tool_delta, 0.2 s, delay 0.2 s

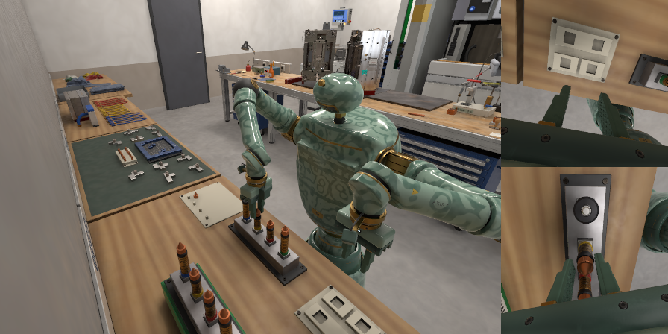R 8 571 722, 0 100 0, 66 0 75, 29. L 233 491 437, 0 100 1, -58 -1 82, 40. Base. Camera 700, -1 48 88, 100 2 0

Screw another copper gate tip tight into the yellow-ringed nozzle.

R500501499500500488500 L500500500 B500500500
